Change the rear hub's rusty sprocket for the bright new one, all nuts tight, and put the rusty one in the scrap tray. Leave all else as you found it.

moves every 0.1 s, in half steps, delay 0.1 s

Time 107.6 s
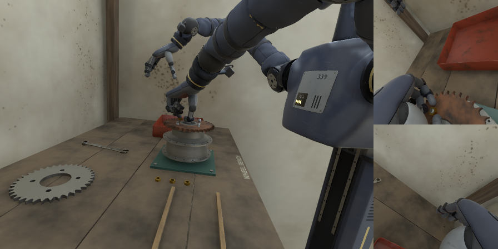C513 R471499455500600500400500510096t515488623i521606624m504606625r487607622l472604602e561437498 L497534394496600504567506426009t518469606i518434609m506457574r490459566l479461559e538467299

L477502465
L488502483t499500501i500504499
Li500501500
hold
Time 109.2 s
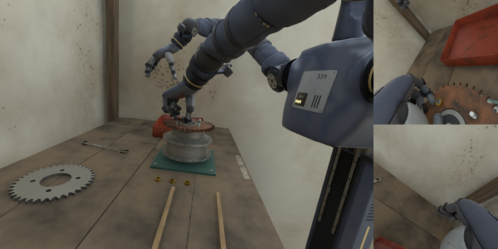C513 R471499454500600500400500510096t515488623i521606624m504606625r487607622l472604602e561437498 L494534393497600504568505427007t518468606i518436608m506457574r490459566l479461559e538467299

L505500551t498501501i500501500
L522500536t499501501
L528500500
L520502470t506499499
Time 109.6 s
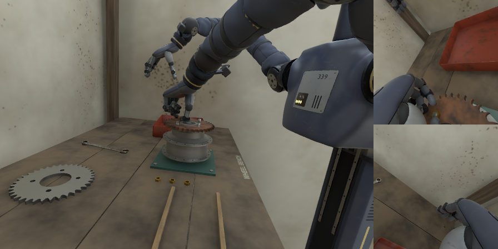C513 R471499454500600500400500509096t515488623i521606624m504606625r487607622l472604602e560437498 L497534397497600505568506426008t515469607i518437608m506457574r490459566l479461559e537466302

R499500504 L494502457t503500500
L477502465t502500500i500502499
R499498494 L476502501t500499500e494498513
L485502537t499500500
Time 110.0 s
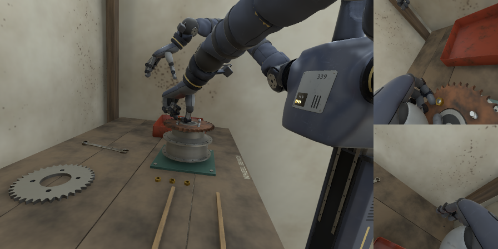C513 R471499454500600500400500510096t515488623i521606624m504606625r487607622l472604602e561437498 L494534393497600504568505427007t518469606i518436608m506457574r490459566l479461559e538467299

L505500551t499501501
L522500536
L528500500
L520502470t506498499
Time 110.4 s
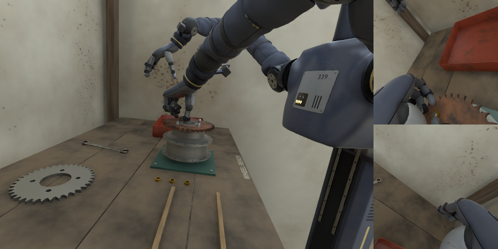C513 R471499454500600500400500509096t515488623i521606624m504606625r487607622l472604602e560437498 L497534397497600505568506426008t516470607i518436608m506457574r490459566l479461559e537466302

R502502504 L494502457
R501500498 L477502465e509502479
R499498494 L476502498t499500500e494498513
L484500536e483498540
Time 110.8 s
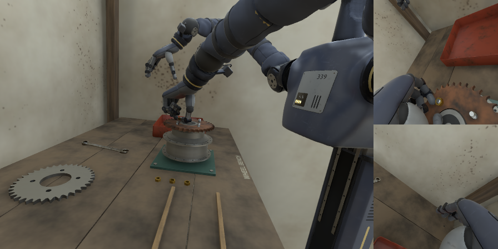C513 R471499454500600500400500510096t515488623i521606624m504606625r487607622l472604602e561437498 L494534392497600504568505427007t519469606i518436608m506457574r490459566l479461559e538466299

L505502551
L522500536
L528500500
L520502467t506497500
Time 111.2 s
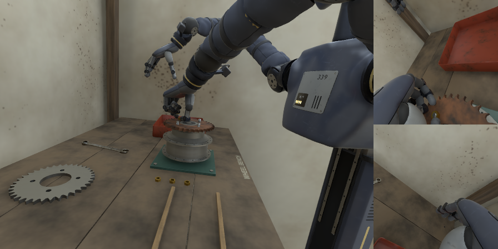C513 R471499454500600500400500509096t515488623i521606624m504606625r487607622l472604602e560438498 L497534396497600504568505427007t517469606i518436608m506457574r490459566l479461559e537466303

R500500503 L496502455t503499500
L477502465
L474502500e494498513
L484500536t499501501i500503499
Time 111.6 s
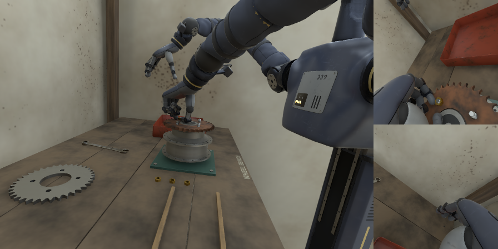C513 R471499454500600500400500510096t515488623i521606624m504606625r487607622l472604602e561438498 L494534392497600504568505427007t519468606i518436608m506457574r490459566l479461559e538466299

L505500551t499501501
L522500536i500501500
L528500500
L520502470t505498499
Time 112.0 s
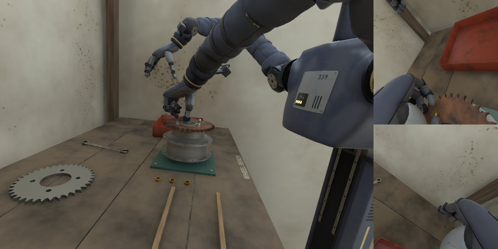C513 R471499454500600500400500509096t515488623i521606624m504606625r487607622l472604602e560438498 L497534397497600505568506427007t517469606i518437608m506457574r490459566l479461559e537466302

L494502457t502500500
L477502465i500502499e509500479
L474502497e494498513
L484500536t499501501i500503499e481498542
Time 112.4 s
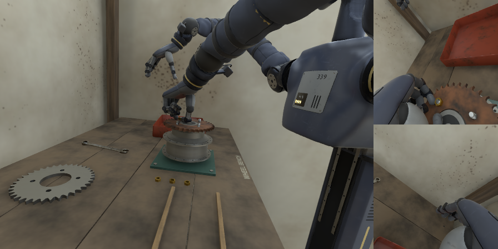C513 R471499454500600500400500510096t515488623i521606624m504606625r487607622l472604602e561437498 L494534392497600504568506427007t519469606i518436608m506457574r490459566l479461559e538466299

L505502551i500501499
L522500536
L527502499t503498499
L517502467
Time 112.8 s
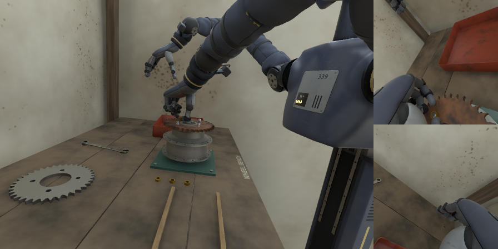C513 R471499454500600500400500509096t515488623i521606624m504606625r487607622l472604602e560437498 L497534397497600504568505426007t517469606i518437607m506457574r490459566l479461559e537465303

L494502457
L479502459i500502500
L483502470
hold
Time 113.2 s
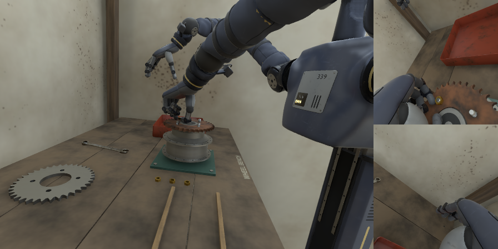C513 R471499454500600500400500510096t515488623i521606624m504606625r487607622l472604602e561437498 L495534390497600504568505427007t518468606i518436608m506457574r490459566l479461559e539466297

hold
Lt499502501
L498500506
L494500526e488494527
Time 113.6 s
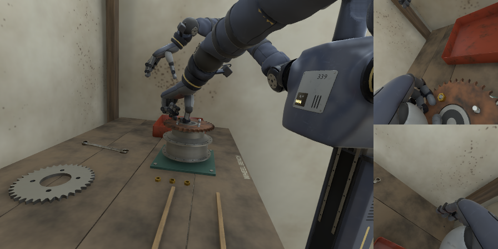C513 R471499454500600500400500510096t515488623i521606624m504606625r487607622l472604602e561437498 L494534391497600504568505427008t517470606i518436608m506457574r490459566l479461559e539466297

L491502549t500501501e479494548
L505502551
L522500533
L528500500t504499500
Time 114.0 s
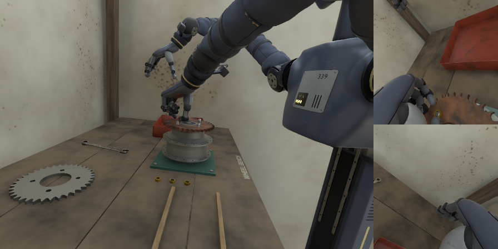C513 R471499453500600500400500509096t515488623i521606624m504606625r487607622l472604602e560437498 L496534398497600504568505427009t514471607i518436608m506457574r490459566l479461559e536465304

L520502470t506498500
L494502457t503499500
L476502463
L476502498i501504498e495500512
